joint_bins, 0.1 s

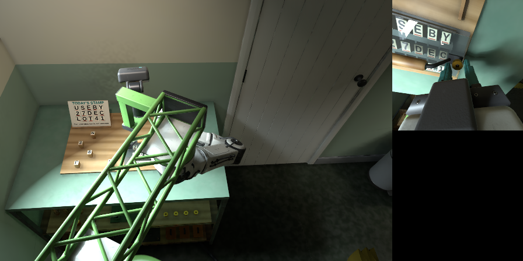R joints 35 59 -106 140 58 -104 51, 614 190 85, 0 1 -100, 81 -58 0, 32. Torso joints 499. Base. Camera -98 -224 1266, 57 21 -79, 41 -91 6

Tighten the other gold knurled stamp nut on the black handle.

127 132 127 128 130 132 109 101 128 128 128 128
